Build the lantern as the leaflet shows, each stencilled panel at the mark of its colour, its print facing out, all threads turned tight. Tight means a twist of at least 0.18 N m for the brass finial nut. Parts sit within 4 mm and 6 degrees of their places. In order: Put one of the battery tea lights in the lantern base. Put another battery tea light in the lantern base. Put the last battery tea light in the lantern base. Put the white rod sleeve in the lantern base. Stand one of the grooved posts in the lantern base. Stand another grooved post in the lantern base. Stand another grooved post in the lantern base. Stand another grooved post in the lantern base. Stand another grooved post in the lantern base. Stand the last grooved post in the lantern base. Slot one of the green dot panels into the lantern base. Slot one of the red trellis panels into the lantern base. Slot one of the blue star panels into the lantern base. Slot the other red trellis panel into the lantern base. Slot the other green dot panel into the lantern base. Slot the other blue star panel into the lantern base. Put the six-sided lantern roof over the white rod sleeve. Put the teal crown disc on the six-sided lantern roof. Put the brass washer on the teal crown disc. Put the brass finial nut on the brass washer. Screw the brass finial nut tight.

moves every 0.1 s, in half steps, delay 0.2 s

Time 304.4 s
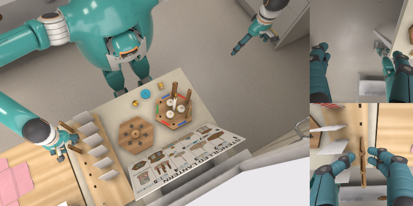C569 R410717286499600500412499452022t500481645i512520646m488519646e351645330 L590697383499600500411500454126t500575645i512426647m488426647e579655455

R500512500t500505499i500495499m500495499
Rt500499501i500501501m500501501
Rt500497502m500502501
Rt500495502
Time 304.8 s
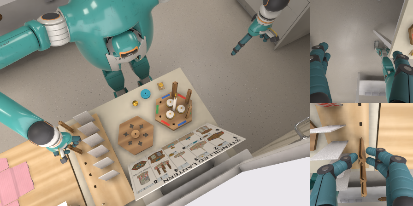C569 R410723286499600500412499452013t500485644i512516645m488515645e352646329 L590697383499600500411500454126t500575645i512426647m488426647e579655455

Rt500502501i500498501m500497501
Rt500505500i500496501
Rm500495500
Rt500505500i500495500m500494500
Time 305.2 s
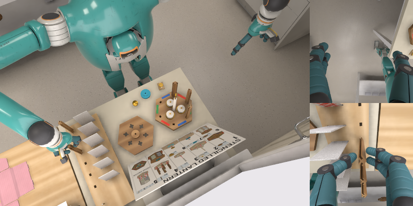C569 R410723286499600500412499452016t500483646i512516647m488516647e352646329 L590697383499600500411500454126t500575645i512426647m488426647e579655455

Rt500505500i500494500m500494500
Rt500505500i500494500m500494500
Rt500500499i500497500m500499500
Rt500506497i500495497m500495497
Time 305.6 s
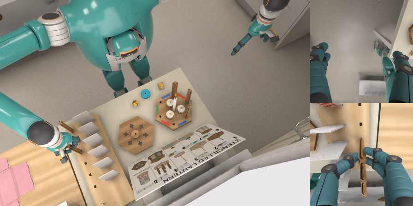C569 R410723286499600500412499452005t500489646i512511647m488510647e352646329 L590697383499600500411500454126t500575645i512426647m488426647e579655455

Rt500513494i500491495m500490495
Rt500517492i500489494m500487494
R500496500m500488495
R500482500
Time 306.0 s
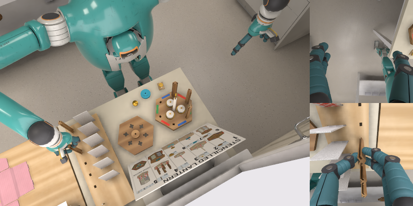C569 R410723286499600500412499452002t500490645i512509646m488509646e352646329 L590697383499600500411500454126t500575645i512426647m488426647e579655455

R500464500
R500440500500504500500
R500416500500508500500
R502394499500512500500e500474515
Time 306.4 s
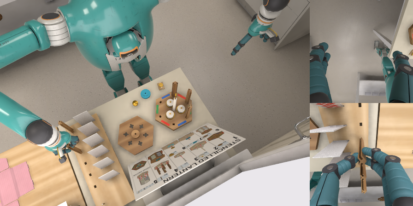C569 R409717286499600500412499453001t500491645i512509646m488509647e351645330 L590697383499600500411500454126t500575645i512426647m488426647e579655455

R502382499500514500500e506468513
R505378503501518502500e515466508
R511382507501520502500
R539398524501520502500
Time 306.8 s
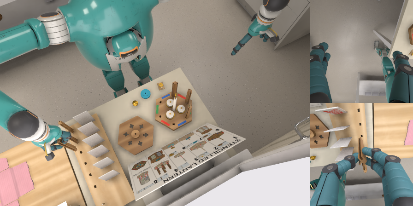C569 R410693286500600500408500462001t500491645i512509646m488509647e352638333 L590697383499600500411500454126t500575645i512426647m488426647e579654455

R566422542499520503500
R587458557499522503500
R600486565501522502500e555462493
R605498568501522502500e565458494
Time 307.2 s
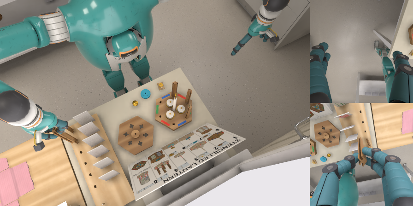C569 R420673293498600499403498477001t500491645i512509646m488509647e360631332 L590697383499600501411500454126t500575645i512426647m488426647e579654455

R605500568500524500500e568462496
R603500568499524498500e572466496
R603502568502526499500e578466501
R605500568502526499500
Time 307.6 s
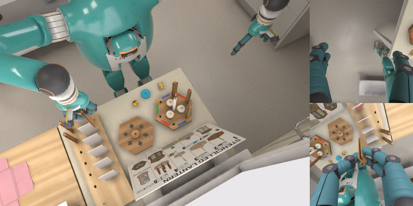C569 R440672306497600499400497492001t500491645i512509646m488509647e372624331 L590697383500600500411500454126t500575645i512426647m488426647e579654455

R604500566500524500500
R602500566500524500500
R603500568500524500500e596474525
R603502568500524500500e602478531
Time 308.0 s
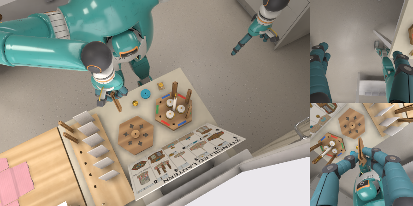C569 R466672323496600500401496513001t500491645i512509646m488509647e396616332 L590697383500600501411500454126t500575645i512426647m488426647e579654455

R602504566500522500500e598488532
R597522564502522499500e595500529
R587546557502522499500e588508527
R557580537500520500500
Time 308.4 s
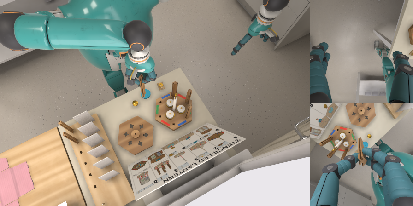C569 R489674338495600501405495531001t500491645i512509646m488509647e419613340 L590697383500600501411500454126t500575645i512426647m488426647e579654455

R526606517499518498500
R508618504499516498500
R500612500500516500500
R498594501502512499500e521526487
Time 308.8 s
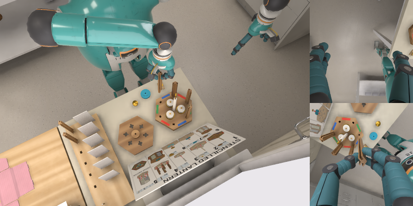C569 R499693345495600502411495545001t500491645i512509646m488509647e430618339 L590697383499600500411500454126t500575645i512426647m488426647e579654455

R500574500500508500500
R500550500
R498532501499502498500
R499516498
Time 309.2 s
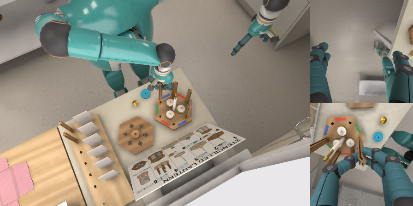C569 R500712345495600502415494552001t500491645i512509646m488509647e435623337 L590697383499600500411500454126t500575645i512426647m488426647e579654455

R500508500
Ri500490496m500487494
R500500500
hold
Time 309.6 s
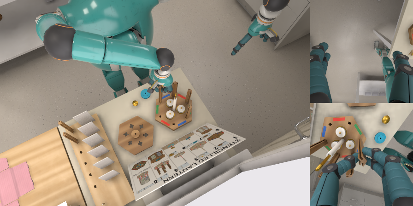C569 R499716345496600502415495552001t500491645i512509646m488509647e435624337 L590697383499600500411500454126t500575645i512426647m488426647e579654455

hold
R500502500502502499500
R500506500502504499500
R500510500504506499500
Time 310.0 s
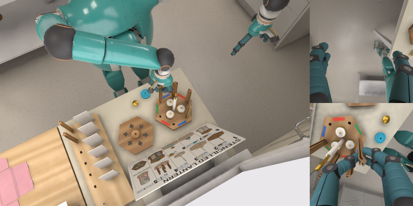C569 R499716345496600502415495553001t500491645i512509646m488509646e435624336 L590697383499600500411500454126t500575645i512426647m488426647e579654455

R500510500
R499510498502504499500
R499510498
R500512500
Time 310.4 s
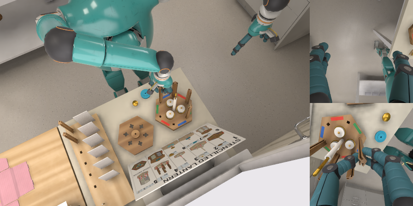C569 R499718345497600505417495556001t500491645i512509646m488509646e435626335 L590697383499600500411500454126t500575645i512426647m488426647e579654455

R500512500
R500512500
R500510500
R500510500
